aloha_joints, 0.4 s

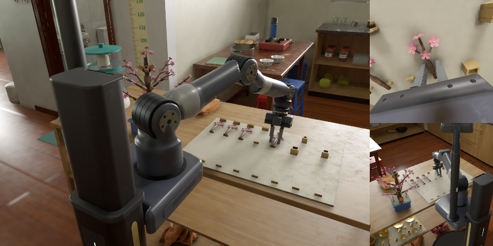R joints 19 85 27 -5 82 162, 628 -212 785, -26 0 -97, 2 -100 0, 24. Torso joints 543. Base. Camera -543 -474 1449, 76 48 -44, 52 -85 -3
[0.326, 1.490, 0.473, -0.089, 1.427, 2.820, 0.22, 0.543, 0.000, 0.000, 0.000]

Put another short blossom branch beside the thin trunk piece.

[0.325, 1.494, 0.465, -0.089, 1.432, 2.820, 0.00, 0.543, 0.000, 0.000, 0.000]
